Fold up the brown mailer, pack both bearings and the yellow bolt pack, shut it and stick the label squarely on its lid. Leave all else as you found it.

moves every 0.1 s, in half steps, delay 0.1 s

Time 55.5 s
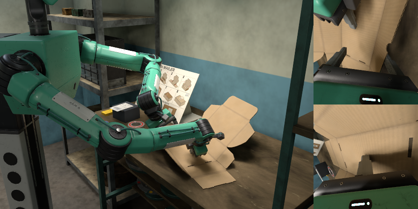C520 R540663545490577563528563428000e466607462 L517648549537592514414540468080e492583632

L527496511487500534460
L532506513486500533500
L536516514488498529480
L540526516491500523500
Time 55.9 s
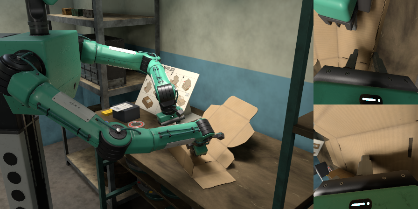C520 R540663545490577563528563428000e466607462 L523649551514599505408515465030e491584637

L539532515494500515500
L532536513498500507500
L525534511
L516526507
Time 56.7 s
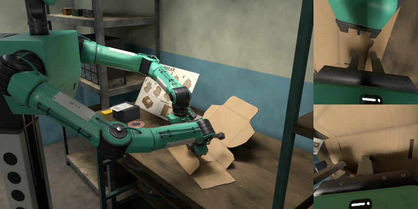C520 R540663545489577563529563428000e467607463 L528653553506600502407506465030e490586637

L445476481e503490500
L439484478500500500500e503494497
R499518498 L441490479e502500496
R499498498 L452478493
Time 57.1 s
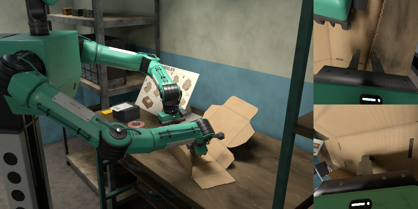C520 R540663545490577563529563428000e466607462 L516649549507600502407507465030e491585637

R499478498492500496500 L461460512500500503535
R498476486474500491500 L443462532498500504500
R495486470454500486540 L418474543498500504500
R495496457445498484540e526442496 L405488549498500504500
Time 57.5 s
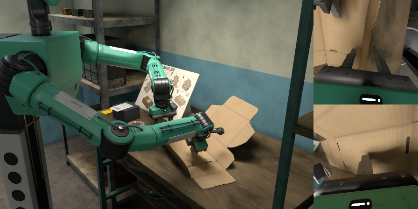C520 R540660541494588547531547417010e468602459 L504642554505600501407505465065e489584645

R498500452443498485540 L406500550500500506500
R499500459442498487520 L419510550500500506500
R500504472447498487500 L436516549500500506500
R498516486467498492500 L457520545
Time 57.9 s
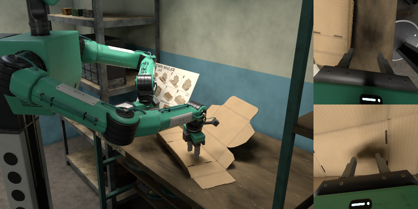C520 R540660533504600507536505407052e474591462 L487644565502600500407502465065e483586657

R498530494 L474518535498500504500e480498535
R497530497 L487510519e488496520
R499522498
hold
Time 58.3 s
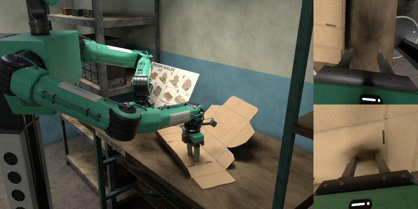C520 R540664532505600502536500407051e474592464 L483646570500600499406500465065e480585663

R497524497
hold
hold
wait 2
L502500499
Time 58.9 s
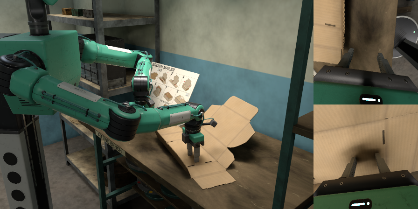C520 R540664532504600502536500407051e474592464 L484646570500600500407500465065e480586663

L503500497
hold
hold
hold
L500518500
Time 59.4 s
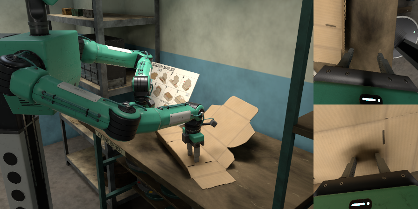C520 R540664532504600502536500407051e474592464 L484646570500600500406500465065e480586662

L500538500
L500544500500502500500
L508538504
L534510521
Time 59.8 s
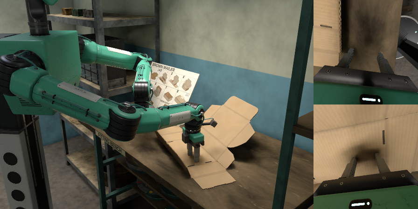C520 R540664532504600502536500407051e474592464 L485655571500600500406500465065e478590662

L564480538
L579474528
L582484507
L576492478
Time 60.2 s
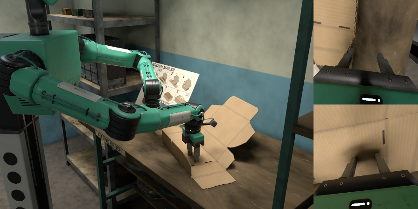C520 R540664532504600502536500407051e474592464 L500651576500600499406499465065e478586665

L563496460502500499500e531494450
L544500450
L528502447500500497485
L517504449
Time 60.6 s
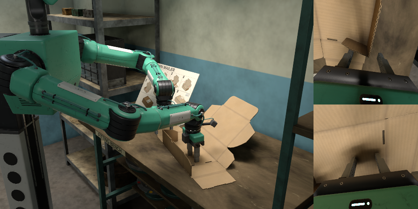C520 R540664532504600502536500407051e474592464 L510651566500600500406500465064e484586654

L510502453500500500464
L502504459500500500500
L500506466499500498490
L504504483499500498481
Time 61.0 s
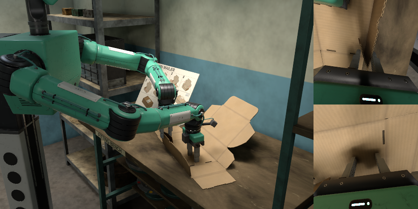C520 R540664532504600502536500407051e474592464 L511652558500600500406500465020e487587646

L510500497
hold
L502498499498502501524
L500496500
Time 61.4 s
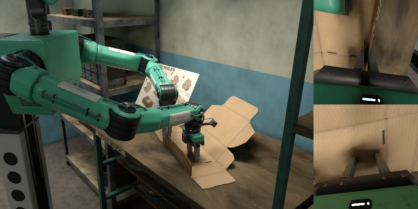C520 R540664532504600502536500407051e474592464 L512652558500600500406500465019e487587646

L499492508500500500531
L500482534
L504474557
L506468560498496501500e484474553
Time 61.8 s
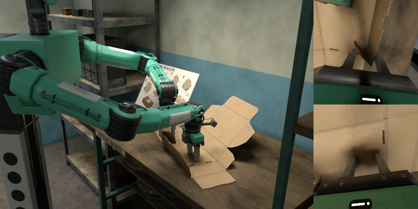C520 R540664532505600502536500407051e474592464 L513649564501600500406500465050e485585652

L509466550497486500500
L519468547495466497500
L529474549489448496460
L537484550488438495460
